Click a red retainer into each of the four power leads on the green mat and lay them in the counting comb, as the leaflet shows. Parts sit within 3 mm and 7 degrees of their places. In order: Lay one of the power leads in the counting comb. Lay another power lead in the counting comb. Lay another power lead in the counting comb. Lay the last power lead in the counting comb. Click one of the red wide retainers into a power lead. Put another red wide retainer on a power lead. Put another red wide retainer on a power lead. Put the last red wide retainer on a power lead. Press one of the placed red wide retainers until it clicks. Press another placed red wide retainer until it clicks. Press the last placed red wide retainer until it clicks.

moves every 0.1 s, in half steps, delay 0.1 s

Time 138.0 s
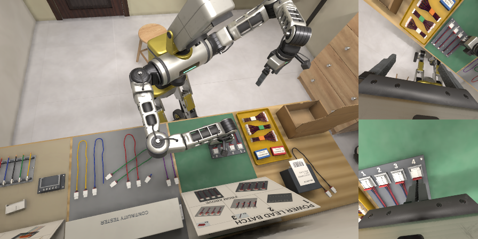C561 R565720336500600500402500478004e496666315 L611652391500600500420500439110e618612461

R506504476
R505504480
R501504493
R497504506494502497530
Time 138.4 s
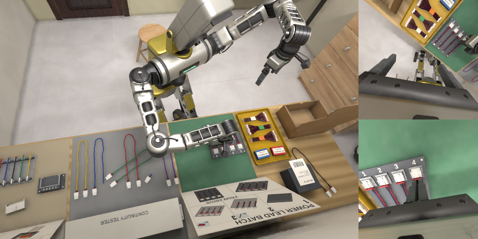C561 R565720335499600502402500478004e496666315 L611652391500600500420500439110e618612461

R498498509
R498492509499500499500
R500484503
R503482494
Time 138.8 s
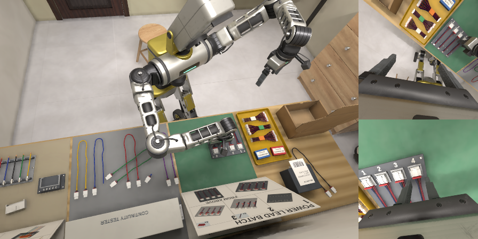C561 R565719337500600500402500479034e496665315 L611652391500600500420500439110e618612461

R503490484
R505500480
R503504484
hold
